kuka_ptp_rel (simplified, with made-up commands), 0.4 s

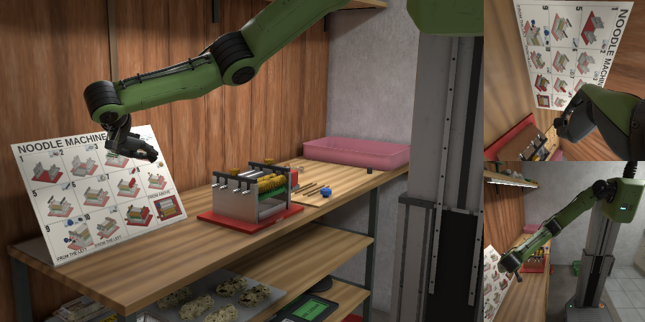R joints 16 48 48 -103 28, 221 -641 236, -86 18 -47, 0 -94 -35, 6, tips 15 33 124, 16 62 125, 7 45 63, -10 43 56. Torso joints 927. Base. Camera 956 225 469, -77 -61 -22, -62 78 0

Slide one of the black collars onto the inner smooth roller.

PTP_REL {A1 -13.85, A2 -3.96, A3 3.53, A4 1.23, A5 -32.37}
GRIP(0.0)
